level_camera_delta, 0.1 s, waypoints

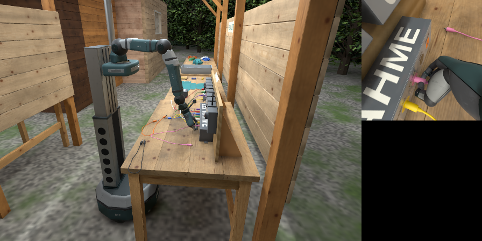R 124 636 1374, 62 68 40, -8 56 -82, 0, tips 17 37 105, 18 59 107, 7 45 63. Base. Camera 1509, 0 39 92, 100 -1 0

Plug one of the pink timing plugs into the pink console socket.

R508499499500500499501t504522484i505478484m500500501 B500500500
